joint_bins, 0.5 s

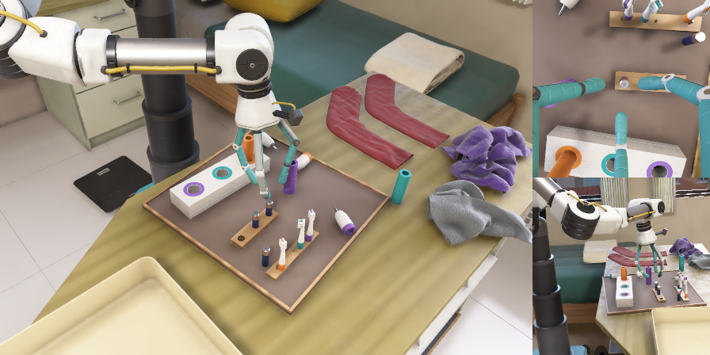R joints 48 36 -66 95 -130 81 -19, 516 -94 97, 18 4 -98, -32 -94 -10, 46, tips 0 -29 199, 26 15 199, -25 15 199. Torso joints 534. Camera 961 -552 690, -52 53 -67, 69 73 4

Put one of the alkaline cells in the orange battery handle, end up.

127 127 127 124 127 125 127 67 128 128 128 128 128 128 128 128 128 128
